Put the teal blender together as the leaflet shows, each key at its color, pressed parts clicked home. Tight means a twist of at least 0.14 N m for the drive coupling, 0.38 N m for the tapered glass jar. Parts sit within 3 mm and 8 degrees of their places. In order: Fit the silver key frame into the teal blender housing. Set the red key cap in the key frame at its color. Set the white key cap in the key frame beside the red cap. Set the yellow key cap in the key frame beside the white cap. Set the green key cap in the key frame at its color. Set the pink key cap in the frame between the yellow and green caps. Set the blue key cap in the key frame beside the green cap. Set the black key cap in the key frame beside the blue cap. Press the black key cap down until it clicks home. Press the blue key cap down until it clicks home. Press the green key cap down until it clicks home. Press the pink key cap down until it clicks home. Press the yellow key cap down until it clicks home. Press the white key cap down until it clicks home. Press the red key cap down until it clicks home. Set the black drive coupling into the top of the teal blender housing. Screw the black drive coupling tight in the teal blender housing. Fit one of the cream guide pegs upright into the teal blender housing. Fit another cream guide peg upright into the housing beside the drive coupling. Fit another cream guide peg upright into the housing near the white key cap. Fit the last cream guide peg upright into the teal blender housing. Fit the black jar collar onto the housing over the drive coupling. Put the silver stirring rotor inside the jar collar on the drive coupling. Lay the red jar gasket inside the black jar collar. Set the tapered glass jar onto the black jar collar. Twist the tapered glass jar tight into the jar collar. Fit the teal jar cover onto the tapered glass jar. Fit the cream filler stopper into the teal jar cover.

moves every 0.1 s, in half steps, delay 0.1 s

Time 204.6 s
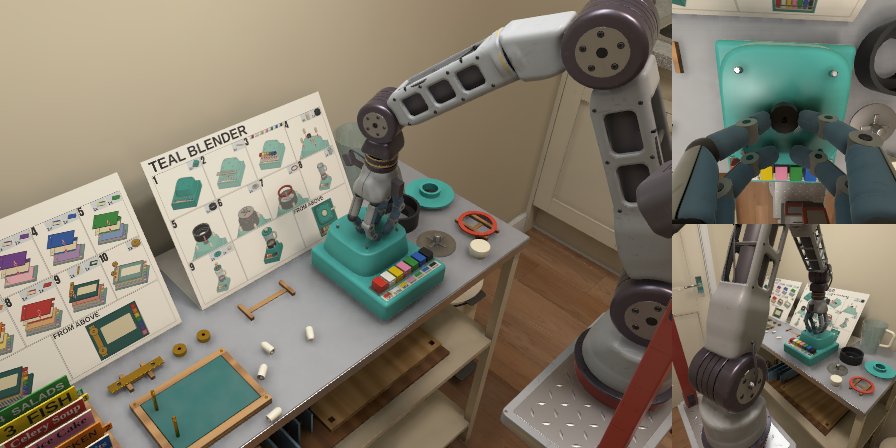C539 R523700494500600502578499563022t518482646i518520646m482512644r482487644e590585454

R481498496500612500500m500496498r500504498
R486498500500592500500t501509497i500487496m500499500r500501500
R490498502501564502500t501508497m500501501r500499501
R496500501501534502500
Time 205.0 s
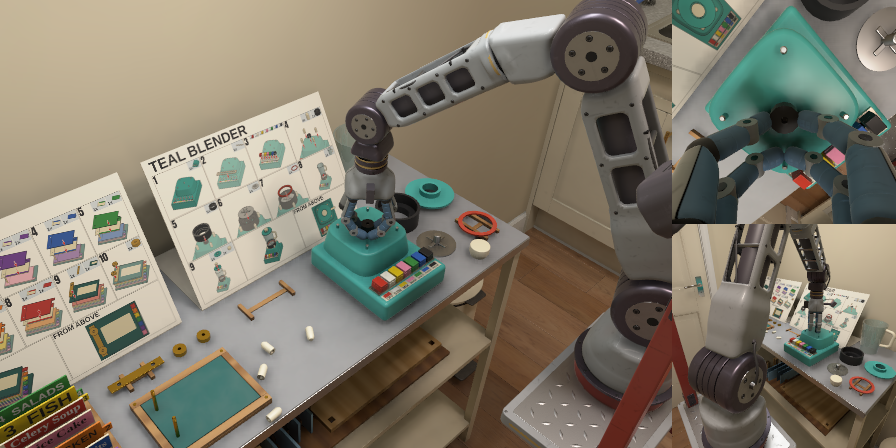C539 R519700494501600501599499484021t518482646i518520646m482508642r482492642e587587454

Rt500507498i500488497m500502501r500498501
R500498500500502500500i500490497m500503501r500497501
Rt500506498i500491497m500503501r500497501
R500500500t500505499i500494498
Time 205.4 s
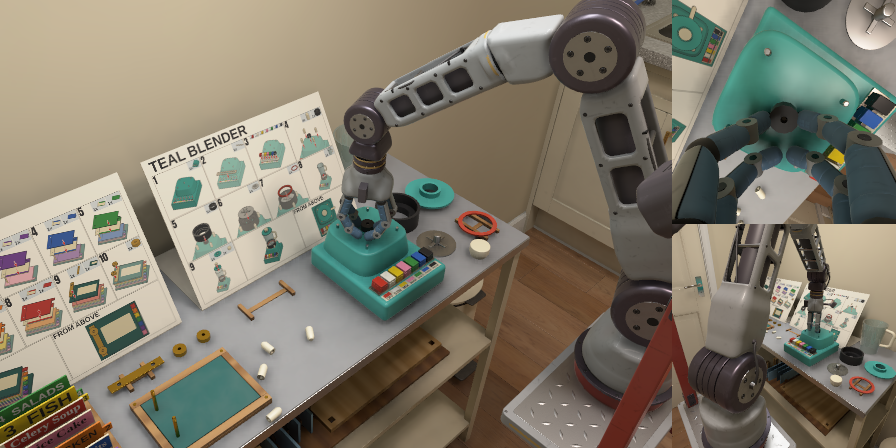C539 R518700494501600502597500474022t519482647i518520647m482511643r482489643e587587454

Rt500501499i500498499m500499500r500501500
Rt500499500i500499500
Ri500501500m500499500r500501500
Rt500499500m500501500r500499500
Ri500501500
Rt500497500i500503500m500504500r500496500
Rt500495500i500504500m500509501r500492501
Rt500497500m500510502r500490502
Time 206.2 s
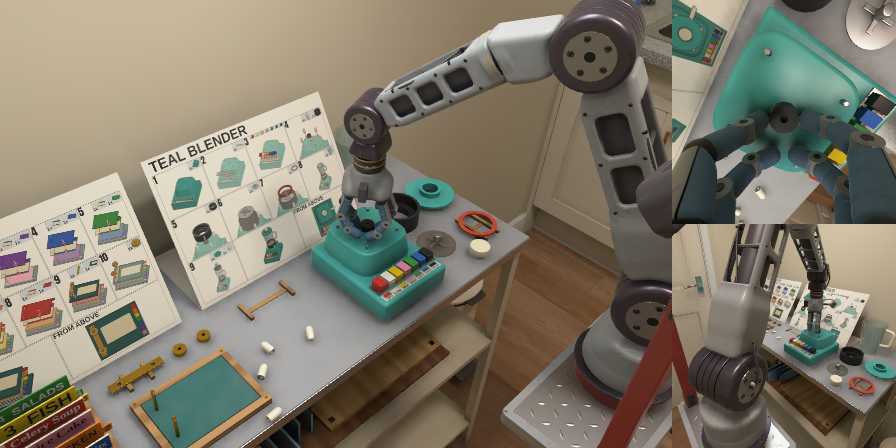C539 R518700494501600502597500474030t518477647i518524647m482514644r482486644e587587454

Ri500501500m500509503r500491503
R500500500500496500500m500506502r500494502
R504500499500472500500m500504501r500496501
R509500499500444500500
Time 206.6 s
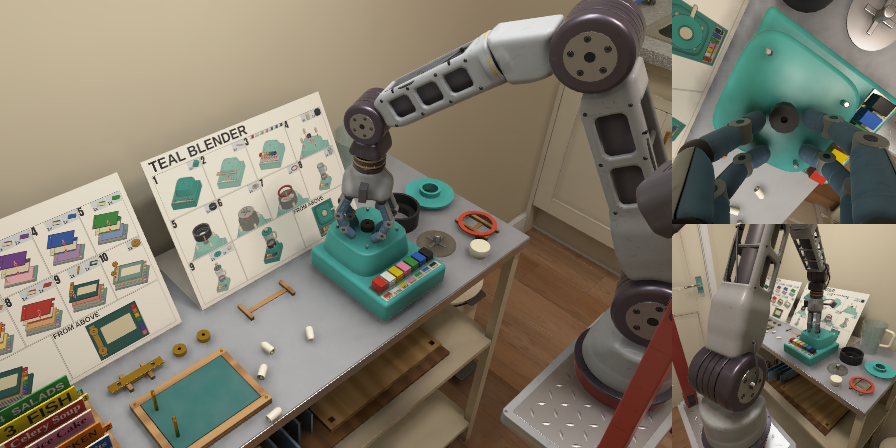C539 R519700494501600502598499482033t518476647i518525647m482523646r482477646e587587454

R514500500500418500500
R517500503500398500500
R519498506500390500500
R516500509500390500500
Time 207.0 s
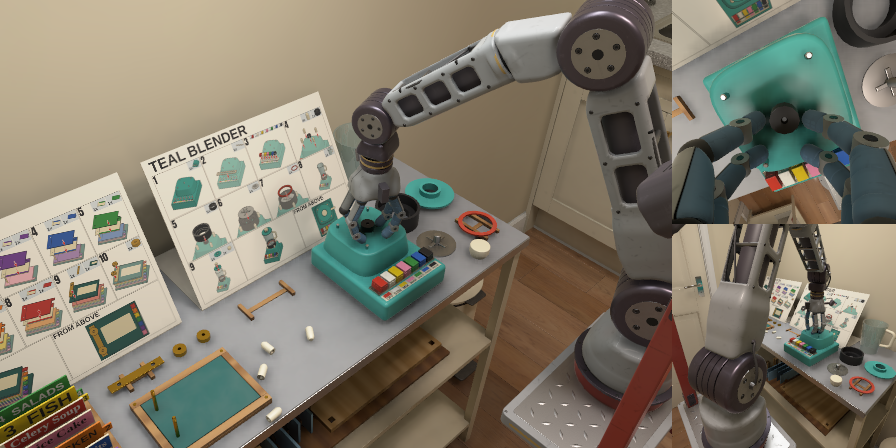C539 R522700494499600502587500550033t518476647i518525647m482524646r482476646e590586454

R514500513500390500500
R510500515500388500500
R507500517500388500500
R503500518502388499500
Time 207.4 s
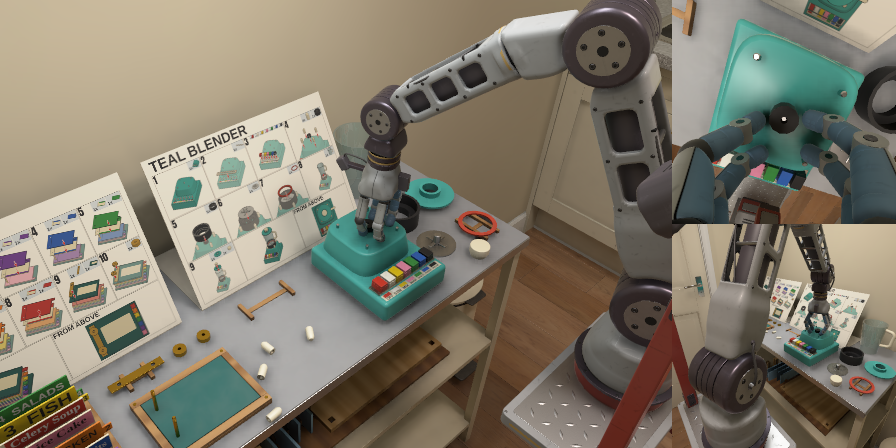C539 R524700497498600501532500595033t518476647i518525647m482524646r482476646e592585454

R501500519502390499500
R498500518500390500500
R493500517500388500500
R489500515500388500500
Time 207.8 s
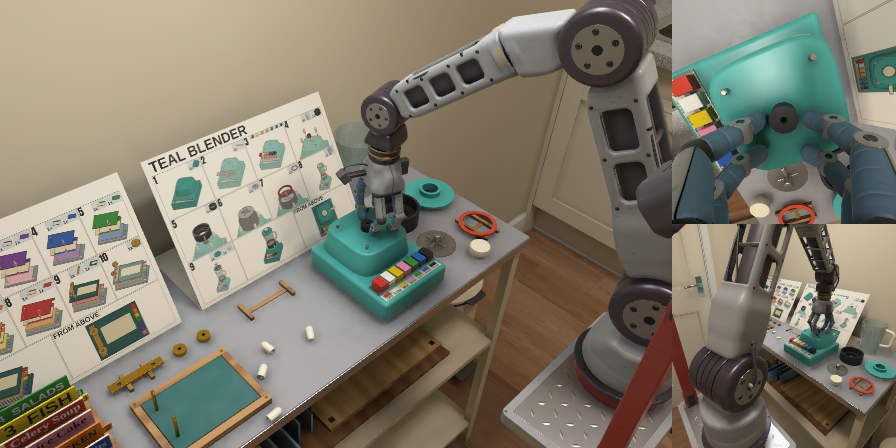C539 R524700501498600500443499582033t518476647i518525647m482524646r482476646e591586457

R486500512499388498500
R484500509500390500500
R482502505500390500500
R482500503500388500500
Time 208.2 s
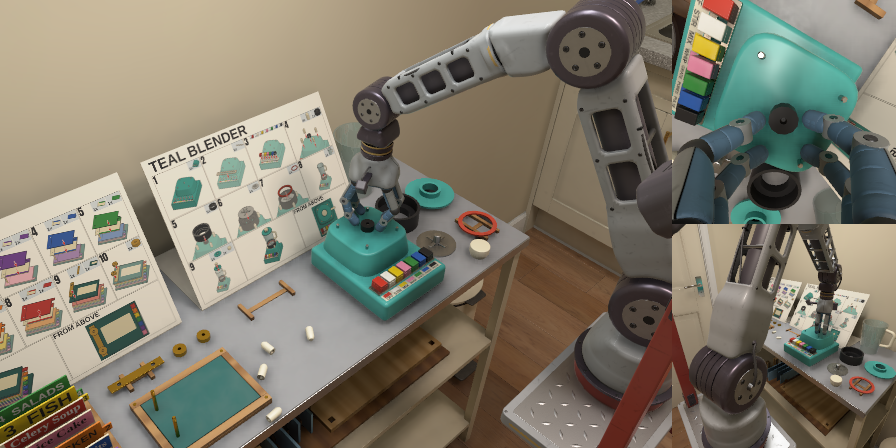C539 R520700503499600498401499515033t518476647i518525647m482524646r482476646e587588459

R482500498500388500500
R482500495500390500500
R484502491502390499500
R486500487500388500500
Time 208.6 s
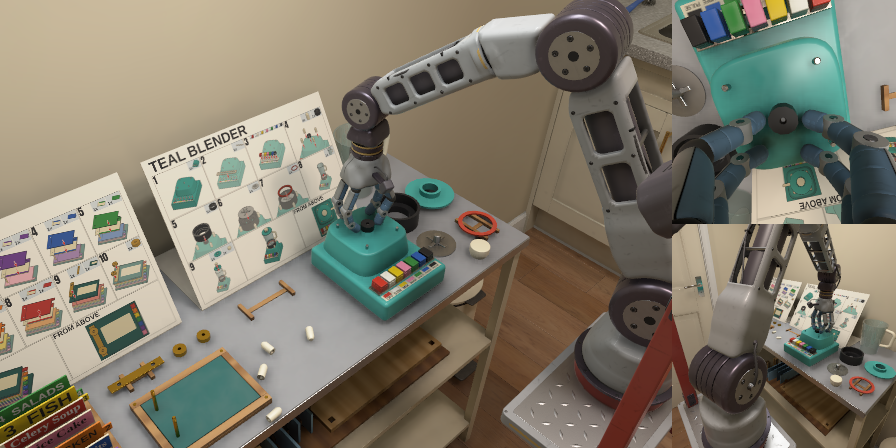C539 R517700502501600498422499437033t518476647i518525647m482524646r482476646e585590459

R488498486500388500500
R491500484500390500500
R495500482500390500500
R499500481500390500500
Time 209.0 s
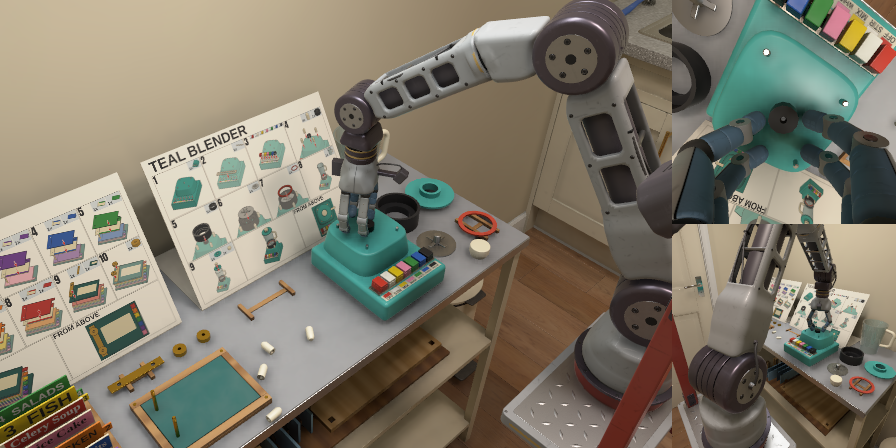C539 R515700499502600499483499401033t518476647i518525647m482524646r482476646e584590458

R505500482500388500500
R506500484500392500500
R506500488500412500500
R506500491500438500500
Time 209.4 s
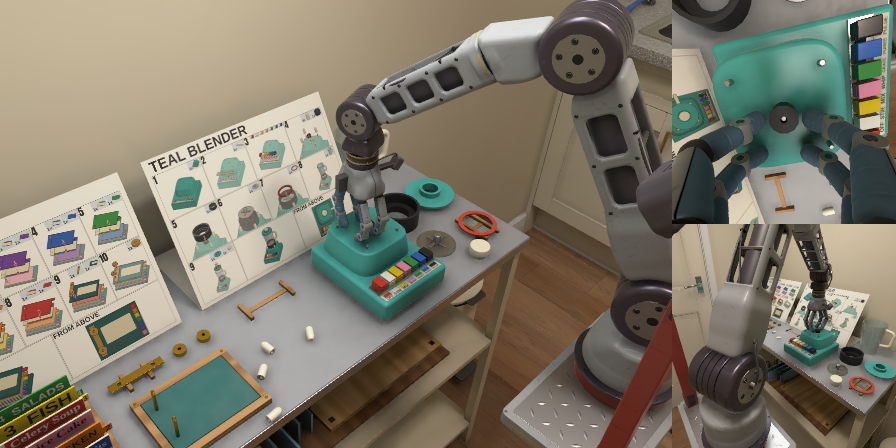C539 R516700496502600500559499419033t518476647i518525647m482524646r482476646e585589456

R504500495500468500500
R502500499500490500500
hold
hold
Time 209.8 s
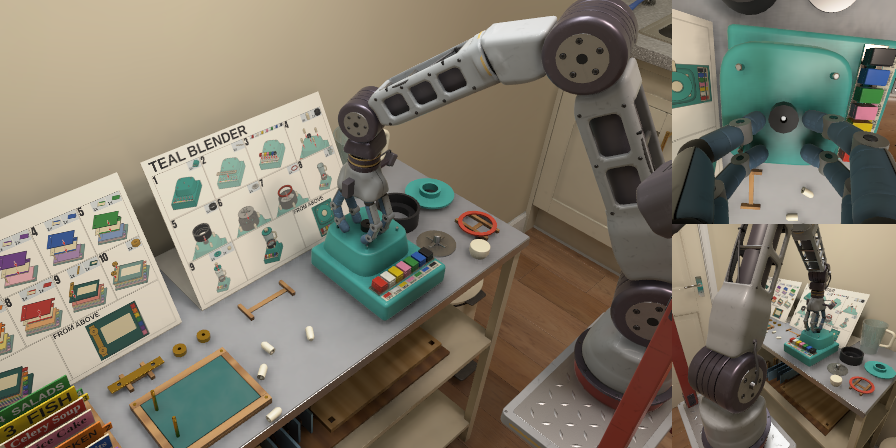C539 R516700495502600501575499433033t518476647i518525647m482524646r482476646e585588455

R498500501500512500500t500502500i500498500m500499500r500501500
R498500504500526500500t500506500i500495500m500496500r500504500
R495500506500548500500i500495500
R492500510500570500500t500504500i500495500m500496500r500504500
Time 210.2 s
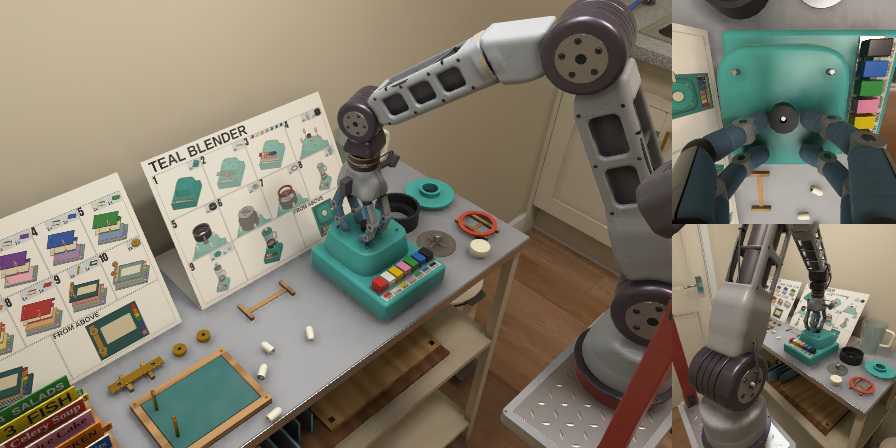C539 R516700495502600501560499420025t518480647i518521647m482521646r482479646e585589456

R493500515500594500500t500502499i500497499m500499500r500501500
R498500518500610500500t500509497i500488496m500490497r500510497
R501500519500616500500t500515493i500479491m500481492r500519492
R504500519500616500500t500517493i500477490m500480491r500520491
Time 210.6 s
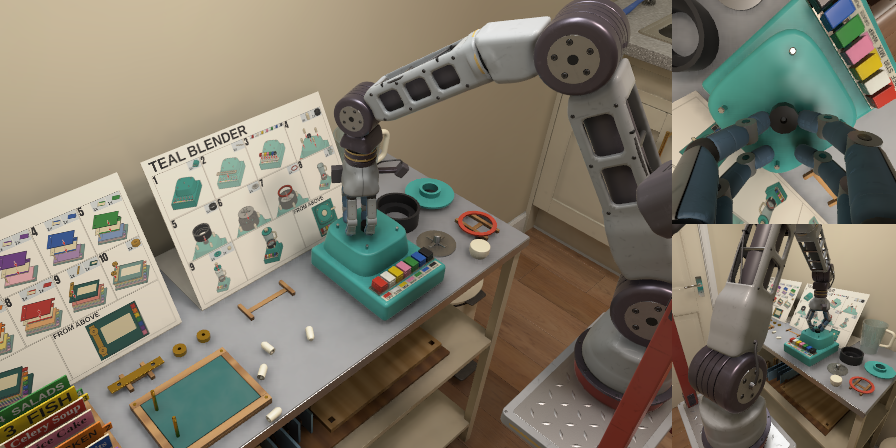C539 R515700499502600499488499401021t518482646i518519646m482511643r482489643e584590458

R507500517500616500500i500478491m500488495r500512495
R510500515500616500500t500514495i500481493m500496499r500504499
R515500511500616500500t500512496i500483494m500498500r500502500
R518498509501618502500t500511497i500485495m500500501r500500501
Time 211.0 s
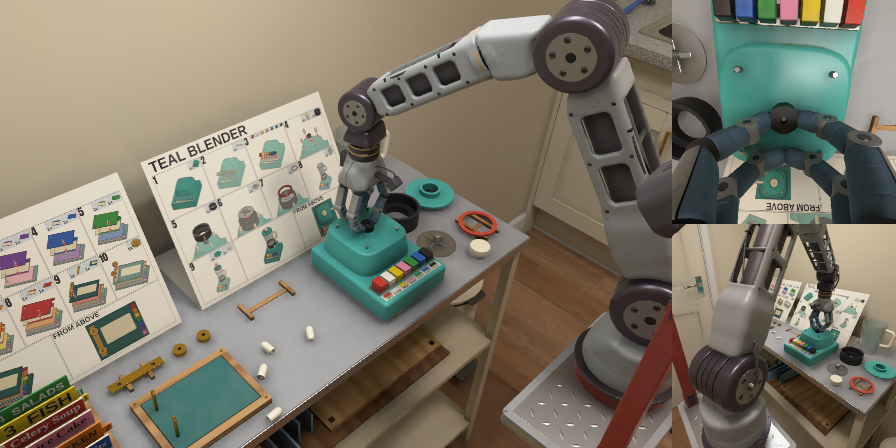C539 R517700502501600498417499444021t518482646i518519646m482506642r482493642e585590460

R519498506500618500500t500509497i500488496m500502501r500498501
R518500502500616500500t501508498i500490497m500504502r500496502
R519500496500616500500t501506498i500492498m500506502r500494502
R517500493500618500500t500505498i500494498m500506502r500494502
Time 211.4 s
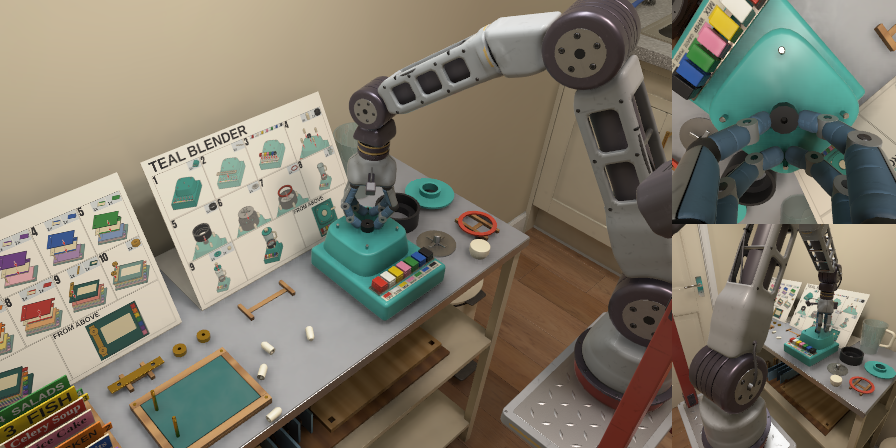C539 R521700503499600499401499517022t518482647i518520647m482509643r482491643e587588459

R516500489500618500500t500504499i500495499m500505502r500495502
R513500486500616500500i500495499m500504502r500496502
R510500483500616500500i500494498m500502500r500498500
R506500481500616500500m500501500r500499500
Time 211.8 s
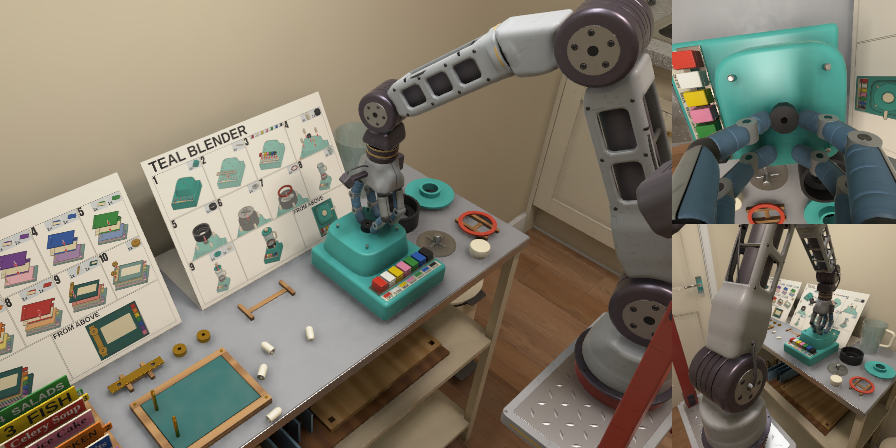C539 R524700501498600500449500586023t518481647i518520647m482515646r482485646e590587457

R501500480500618500500t500504499i500495499m500501500r500499500
R496500481500618500500
R495500482501618502500
R491500484501616502500
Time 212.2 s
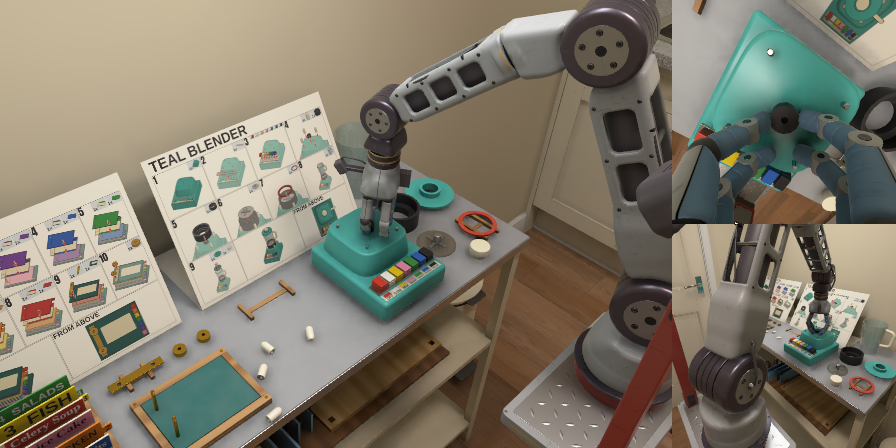C539 R524700497499600501533499594023t518482647i518521647m482516646r482484646e591585455

R487500485500616500500i499495498
R483502490500618500500t501503499i499495498m500501500r500499500
R481502494500618500500i499495498
R482500495498612501500i499495499
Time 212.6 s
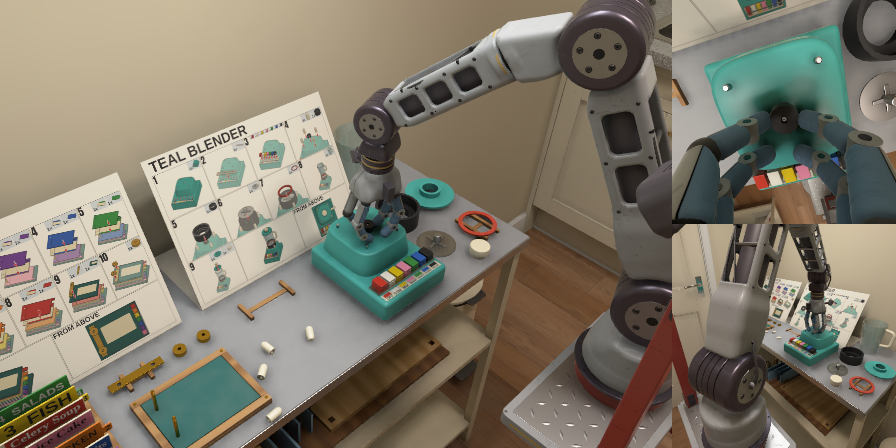C539 R521700494500600502593499536023t518482647i518521647m482516646r482483646e590586454

R486500500500590500500t500505498i499492498m500498499r500502499
R490500502500564500500t500506498i499490497m500496499r500504499
R494500502500534500500t500507498i499490497m500495499r500505499
R498500501500512500500t500507498i499489497m500495499r500505499
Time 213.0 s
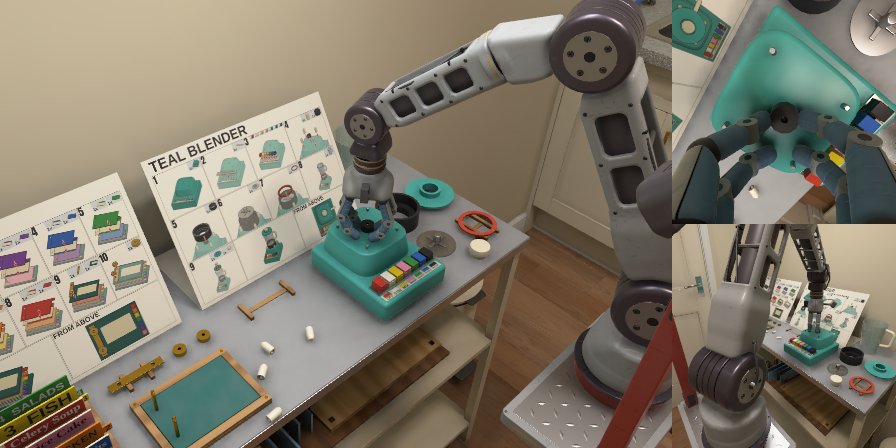C539 R518700494501600501597499477022t519482647i518520647m482514645r482485645e587587454

R500500500i499490497m500498499r500502499
Rt500505498i499492497m500501500r500499500
Rt500503499i499495499m500502501
Rt500501500i500498500m500501501r500499501
Rt501500500i500501500m500499500r500501500
Rt500499500m500500499r500501500
Ri500501500r500499500
Rt500499500m500502500r500498500
Rt500497500i500503500m500504501r500496500
Rt500495500i500505500m500508502r500492501
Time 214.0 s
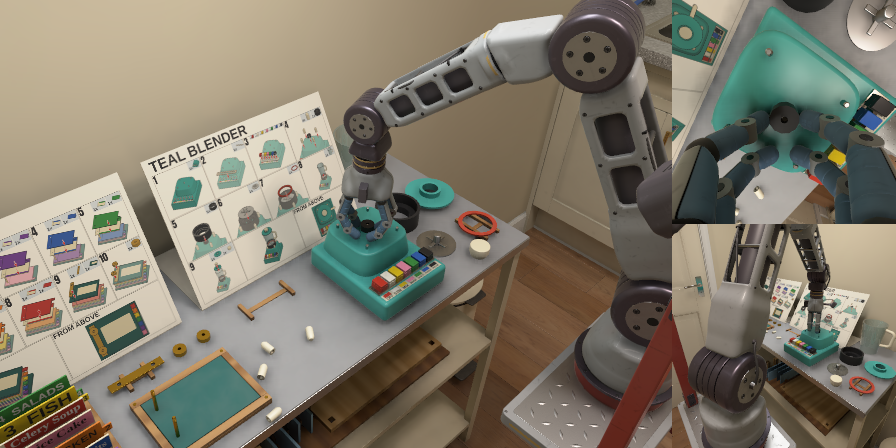C539 R518700494501600501597499475027t519479647i518522647m482514644r482486645e587587454

Rt500496499m500509501r500492501
Ri500501499m500507501r500493501
Ri500499499m500505501r500495501
hold
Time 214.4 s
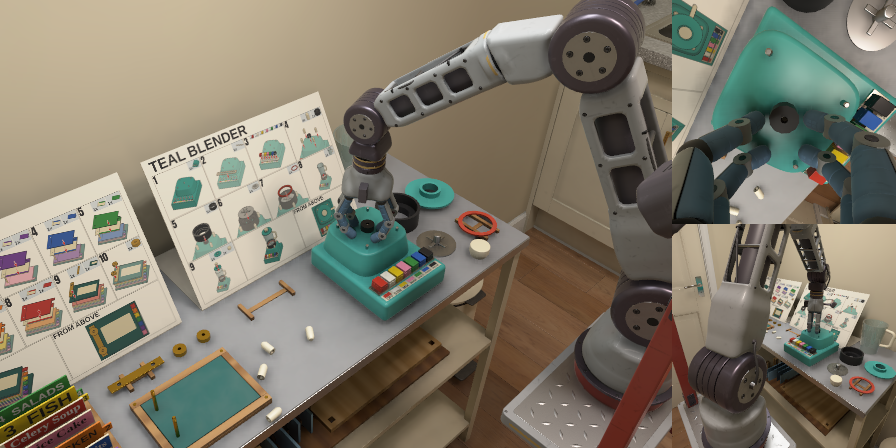C539 R518700494501600501597499475034t519475647i518525646m482523646r482477646e587587454

R502500499500496500500i500499500
R504500499500472500500
R509500499500444500500
R514500500500416500500
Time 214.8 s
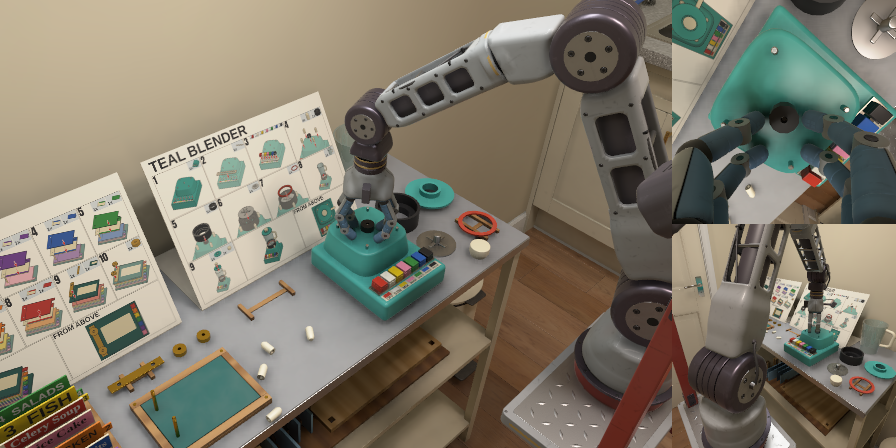C539 R519700493501600502600499496033t519475646i518524646m482524646r482476646e588587454

R517500503500394500500
R517500507500386500500
R517500510500384500500
R514498513500384500500
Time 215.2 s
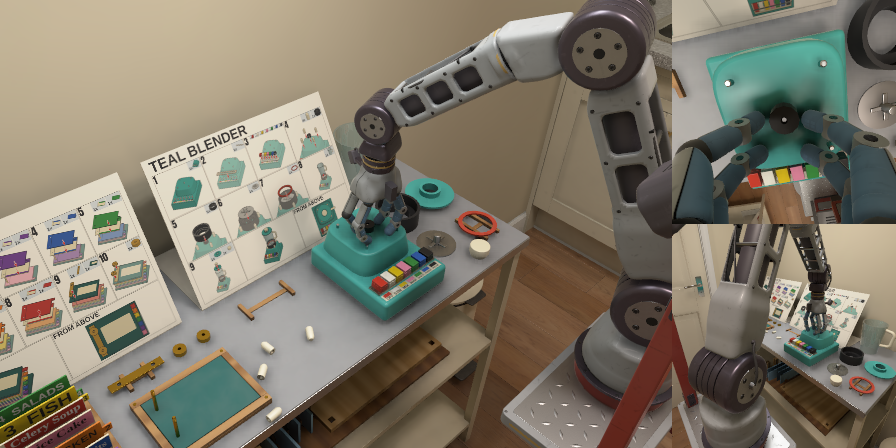C539 R523700495499600502572499570033t519475646i518524646m482524646r482476646e591585454

R511500516500384500500
R508500519500384500500
R501500519500382500500
R496500519500382500500
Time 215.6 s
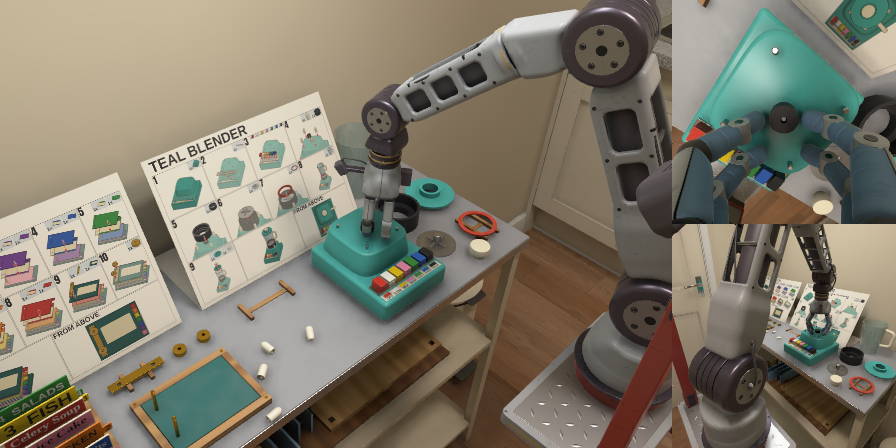C539 R524700498498600501504499600033t519475646i518524646m482524646r482476646e592585455

R494502519500384500500
R491500516500384500500
R487500514502384499500
R484500511502384499500
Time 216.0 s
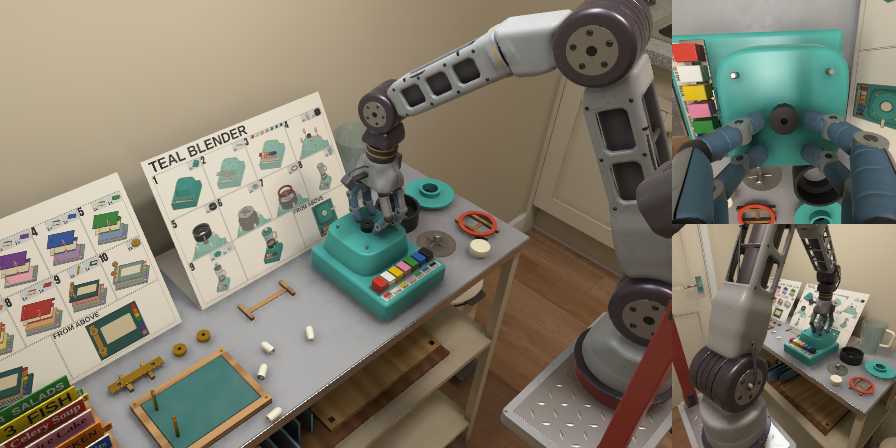C539 R523700502498600499427499568033t519475646i518524646m482524646r482476646e590587457

R483500507500384500500
R482500505500384500500
R481500501500384500500
R479500495500382500500
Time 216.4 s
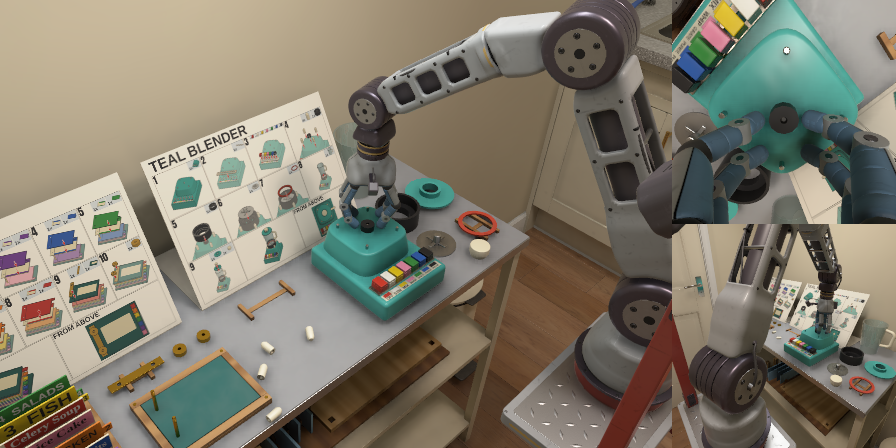C539 R519700503499600498401499489033t519475646i518524646m482524646r482476646e587589459

R483500490500382500500
R486500487500384500500
R488500486500384500500
R490500482500384500500
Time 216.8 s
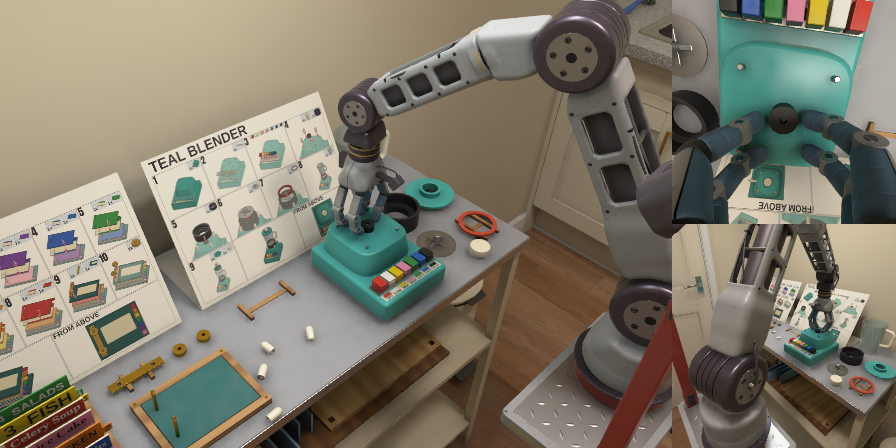C539 R516700501501600498445499417033t519475646i518524646m482524646r482476646e584590459

R495500482500388500500
R500500486500410500500
R500500490500436500500
R501500494500466500500
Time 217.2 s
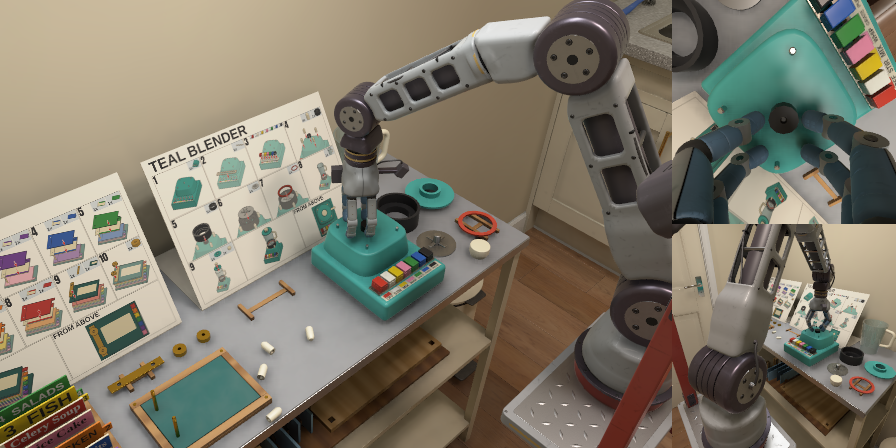C539 R515700498502600499515499401033t519475646i518524646m482524646r482476646e584590458

hold
hold
hold
R498500501500512500500t500503500i500497500m500497500r500502500
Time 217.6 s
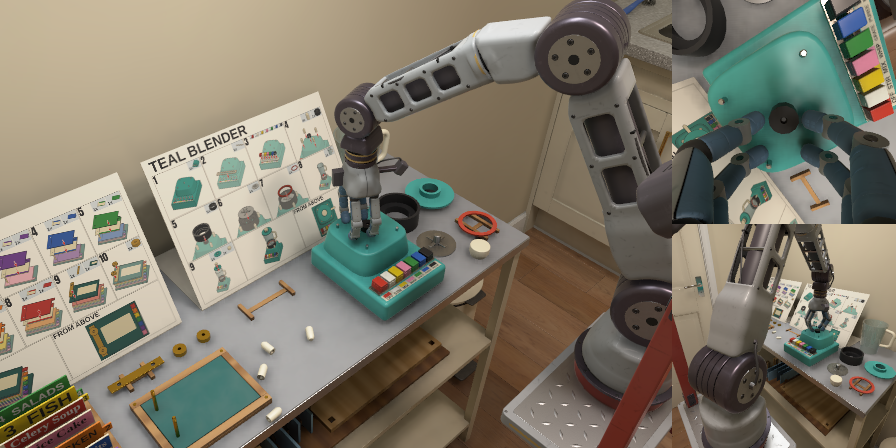C539 R515700497502600499524499403033t519475646i518524646m482524646r482476646e584589457

R498500504500526500500t500505500i500495500m500495500r500504500
R500500507500548500500
R501500512500570500500t500505500i500495500m500495500r500504500
R503500515500590500500t500502500i500495500m500496500r500504500
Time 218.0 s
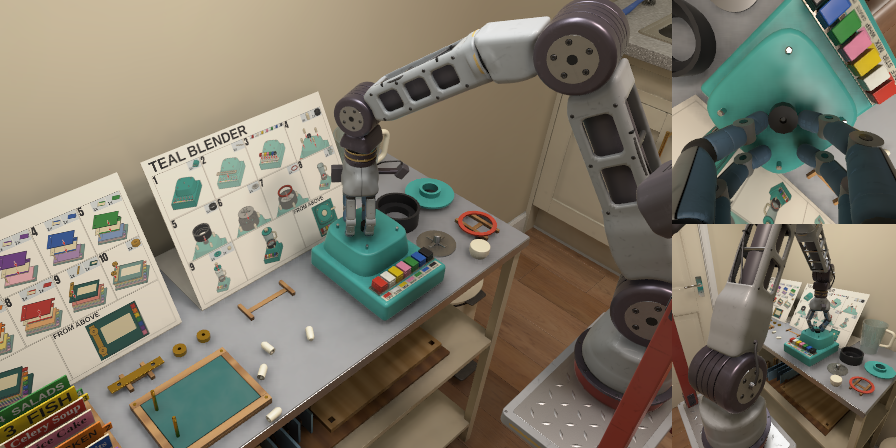C539 R515700499502600499490499400024t519480647i518520647m482519646r482480646e584590458

R506500515500600500500t500499500i500500501r500504500
R510500515500604500500t500512495i500483493m500484493r500515494
R512500514500604500500t500525489i500467483m500470484r500530485
R514500513500604500500t500529485i500460476m500467479r500532480
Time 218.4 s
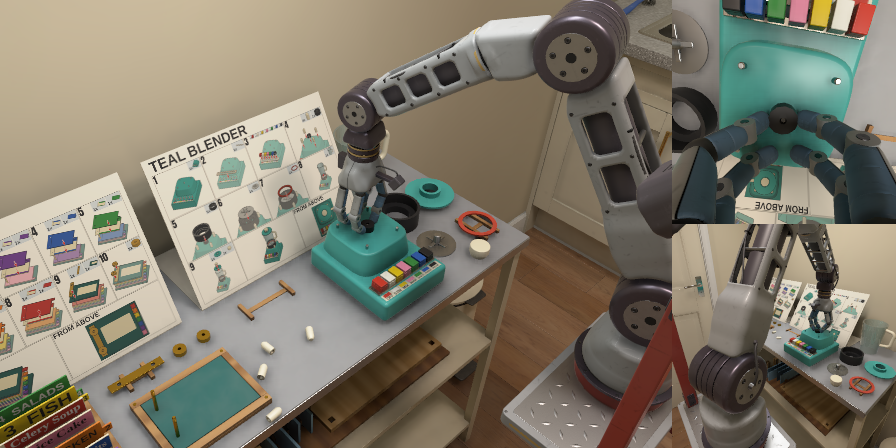C539 R516700502501600498431499428021t518481646i518519647m482508643r482491643e584590459

R516500509500604500500t500526488i500464480m500479488r500521488
R516498506500604500500t500524489i500466482m500481490r500519490
R516498501500600500500t500522491i500468484m500484492r500516492
R513498498500584500500t500520492i500469486m500485493r500515493
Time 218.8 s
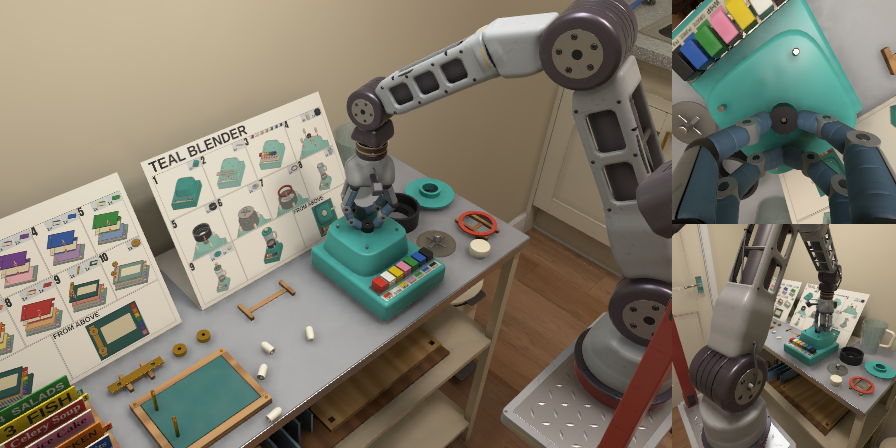C539 R520700503499600498400499496020t519482646i518518646m482504641r482494642e586589460

R510498498500562500500t500519492i500472487m500487494r500513494
R506500498500534500500t500518493i500474489m500489495r500511495
Rt500516494i500476490m500492496r500509496
Rt500514495i500478491m500493497r500507497
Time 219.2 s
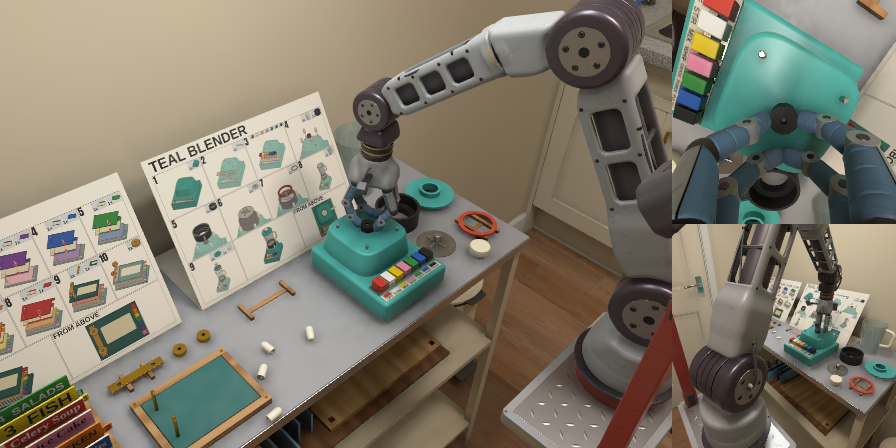C539 R521700503499600499406499534020t519482646i518519647m482505642r482493642e588588459

Rt500513495i500480492m500495497r500506497
R500500500500502500500t500512496i500482493m500497498r500504498
R502500499500516500500t500511496i500483494m500498499r500503499
R505500497500534500500i500484494r500502499
R507500495500550500500t500511496
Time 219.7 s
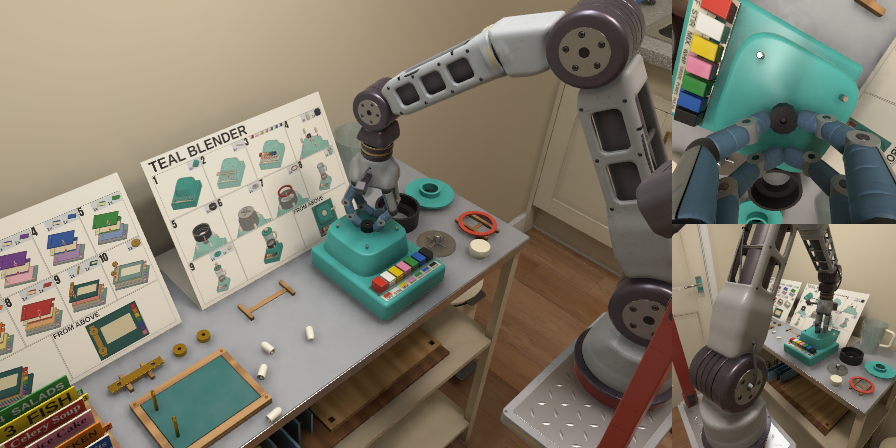C539 R522700503499600499409499541021t518481647i518519647m482506642r482493643e589588458

R508500494500562500500m500498499
R509500492500568500500r500502499
R509500492500570500500
R508500490500570500500
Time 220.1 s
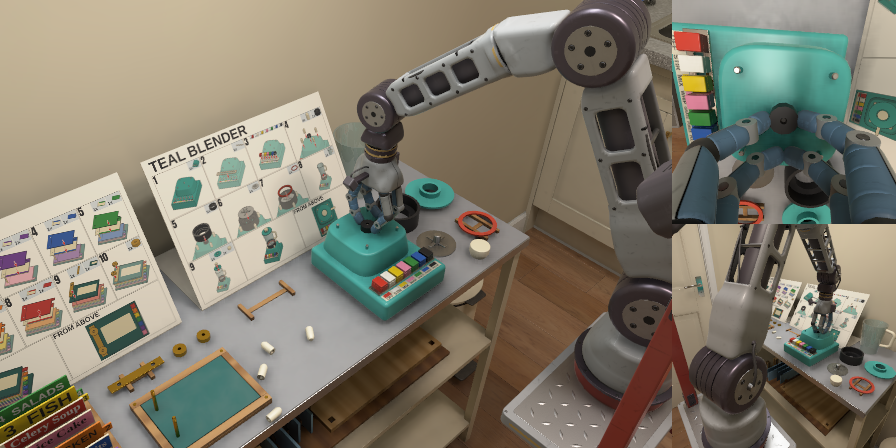C539 R523700501498600499432499573021t518482647i518519647m482506642r482493643e590587458

R505500489500570500500
R504500488500570500500
R504500488500570500500
R501500487500570500500
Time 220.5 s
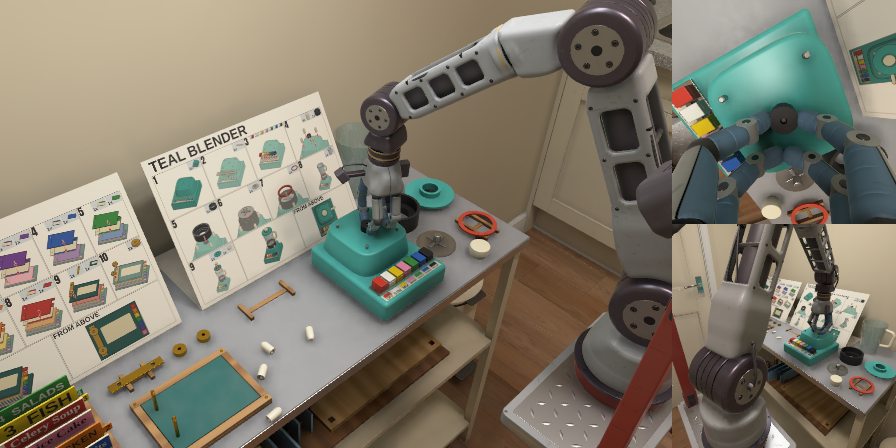C539 R524700499498600500478499597021t518482647i518519647m482506642r482492643e591586456

R499500488500570500500
R498500490500570500500
R495500489500568500500i499481493m500496499r500504499
R493500493501552502500
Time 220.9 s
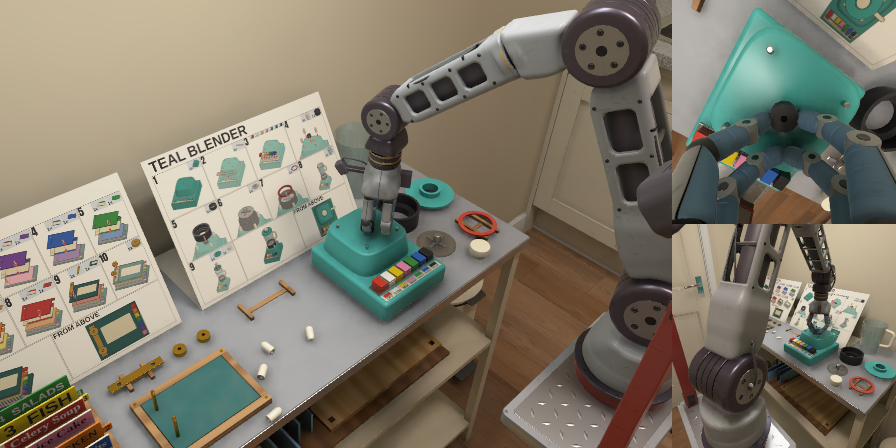C539 R525700497499600501529499596021t518482647i518519647m482506642r482492643e591585455

R497500495500534500500
R498498497500524500500t501510497i499484494m500498499r500502499
R498500497500522500500t501509497i499485495m500499499r500501499
R498500497500524500500t501508497i499486495m500500499r500500499
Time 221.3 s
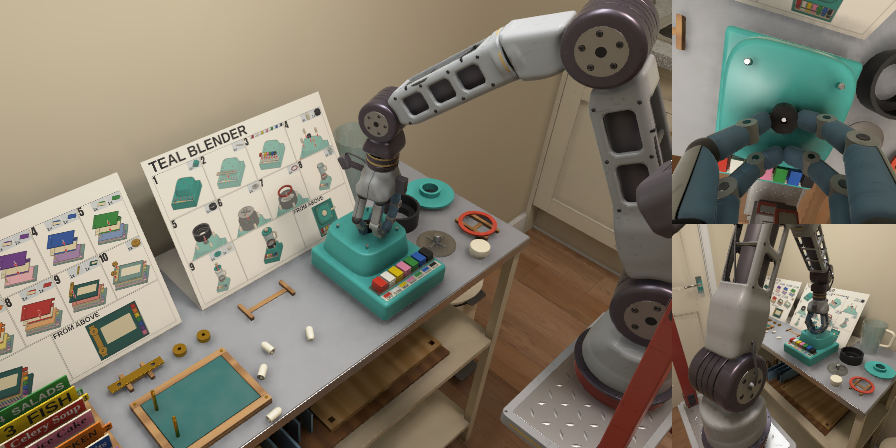C539 R524700496499600501555499583021t518482647i518519647m482506643r482493643e591585454

R500500500500496500500i499487495
R501500502i499486495m500500501
Ri499486495
Ri499486495
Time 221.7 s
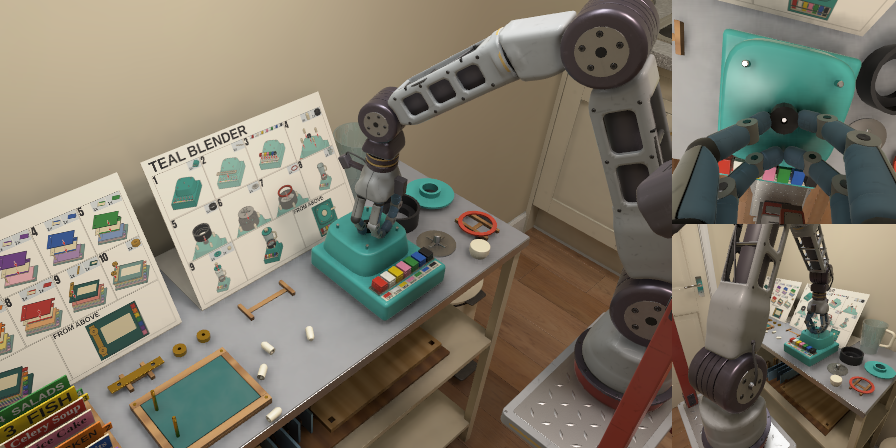C539 R523700496499600502557499582021t518482647i518519647m482507644r482492643e591585454

Ri499486495m500499499
R500500500500504500500i499486495
R497498499500516500500i499486495
R496498498500530500500t500509497i499484494m500498499r500502500
R495498496500536500500t501510496i499483493m500497498r500503499
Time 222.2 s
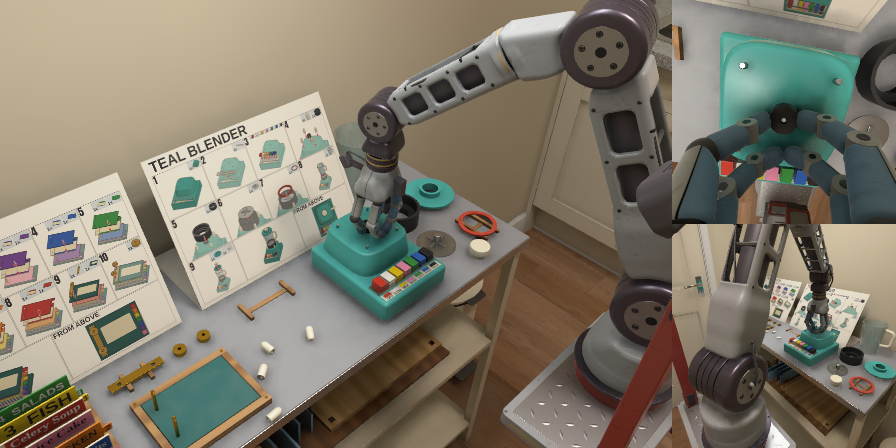C539 R523700495499600502566499575021t518482647i518519647m482507643r482492643e591585454

R495498496500536500500i498483494m500496498
R496500498500524500500i498483494m500497499
Ri498483494
R500498500i498482494m500496499r500503499
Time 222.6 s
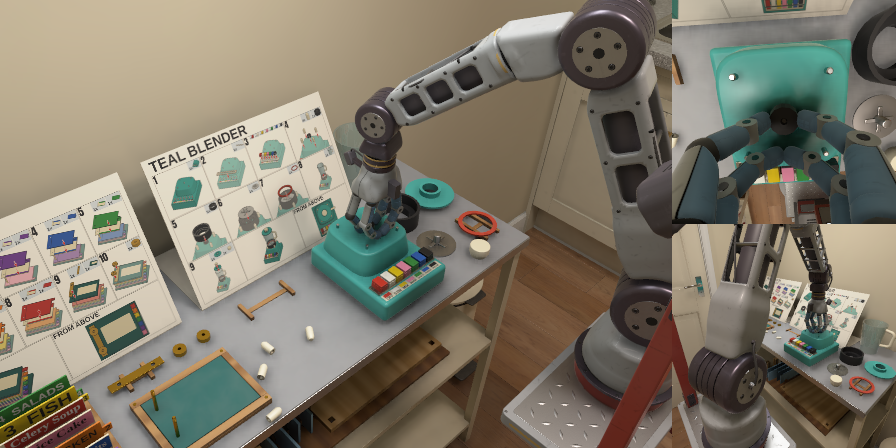C539 R522700495500600502577499563021t518482647i518519647m482506643r482493643e590586454

Rt501511496i498482493m500496498
Ri498482493
Ri498483493
Rt501505498i499491497m500499499r500502499
R500498500500506500500t501500500i500499500m500500501r500501500
R499496498t500499500i500501500m500501500r500499500
hold
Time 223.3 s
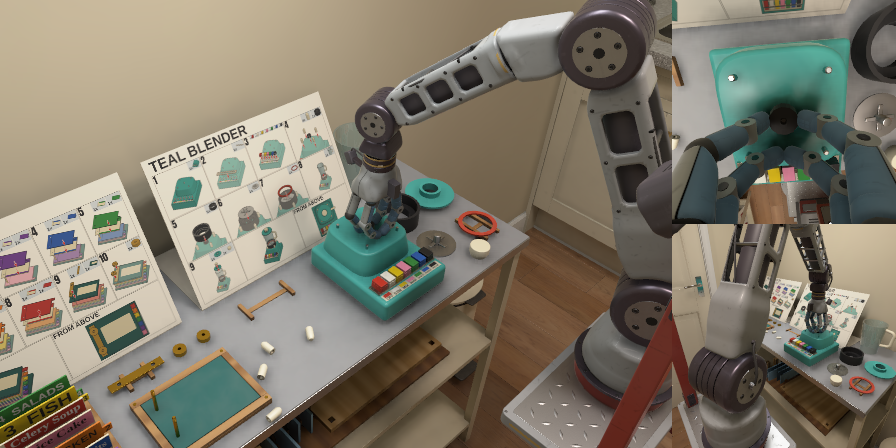C539 R522700495500600501579499562024t518480647i518520647m482507643r482492643e590586454

R500498500t500500499i500500499m500501500r500498500
Rt500499500i500500499
R500490500t500495500i500504500m500506501r500494501
R499476498t500492500i500508500m500515502r500487502
R491466480t500494500i500506500m500516503r500486503
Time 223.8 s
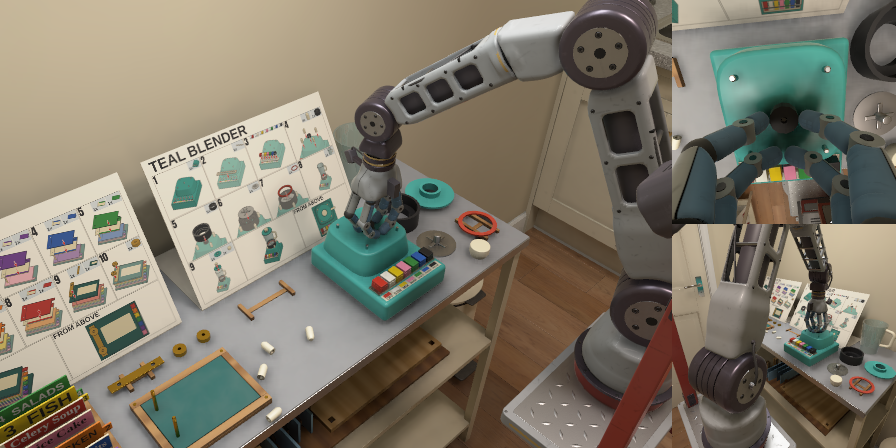C539 R522698495500600501579499561031t518477647i518523647m482510644r482488643e591585453

R476466448500498500500t500498500i500502500m500513502r500489502
R464478420499496498500r500493502
R458496405498496497500m500504501
R455510400496496498500
